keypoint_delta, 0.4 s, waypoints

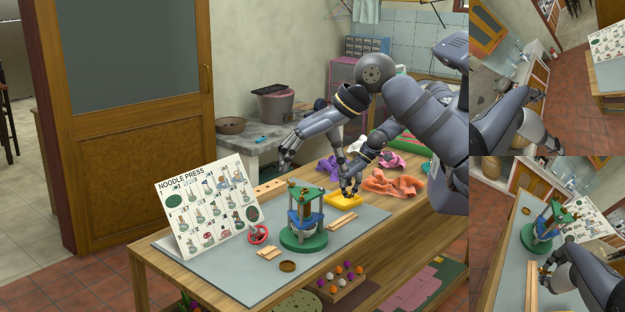R 396 830 1659, -3 100 0, -96 -3 -29, 3, tips 16 34 124, 16 60 125, 6 45 63, -10 43 56, -22 42 51. L 148 399 930, 0 100 0, 97 0 -26, 96, tips 15 12 123, 21 -106 124, 4 -106 125, -13 -107 122, -28 -104 102. Base. Camera 978, -1 37 93, 100 3 0

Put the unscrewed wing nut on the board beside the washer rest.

R530580499496500501504500503t501510497i501490497m500499501r500499500l500500500 L500500500499499501499499501 B500500500
